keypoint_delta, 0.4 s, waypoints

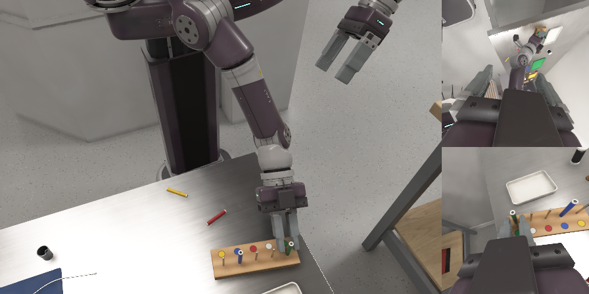R 130 670 282, 13 58 -81, -99 -1 -16, 19. L 222 435 550, -50 76 -42, 11 -42 -90, 94. Camera 712, -1 78 63, 100 1 0

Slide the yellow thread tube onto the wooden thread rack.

R499498503501500500501500500 L500500499501500501501500501
